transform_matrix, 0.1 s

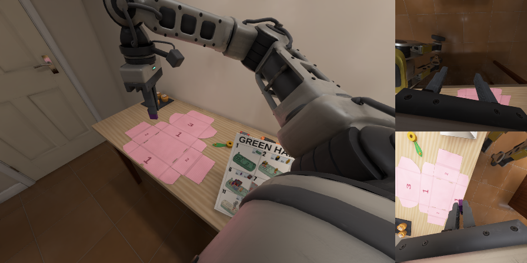R 428 -161 350, 0 0 -100, -71 71 0, 9. L 331 200 344, 0 0 -100, 100 0 0, 60. Base. Head -40 42. Camera 105 -53 549, 57 -47 -67, -64 -77 0
right matrix: -0.708 -0.706 0.003 0.428 -0.706 0.708 -0.001 -0.161 -0.001 -0.002 -1.000 0.350; gripper: 0.009
left matrix: 0.000 1.000 -0.001 0.331 1.000 0.000 0.001 0.200 0.001 -0.001 -1.000 0.344; gripper: 0.060
base: 0.000 0.000 0.000
head: -0.691 0.734

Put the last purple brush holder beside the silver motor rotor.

right matrix: -0.710 -0.704 0.003 0.428 -0.704 0.710 -0.001 -0.162 -0.001 -0.002 -1.000 0.351; gripper: 0.000
left matrix: 0.000 1.000 -0.001 0.331 1.000 0.000 0.000 0.200 0.000 -0.001 -1.000 0.344
base: 0.000 0.000 -0.088
head: -0.689 0.734
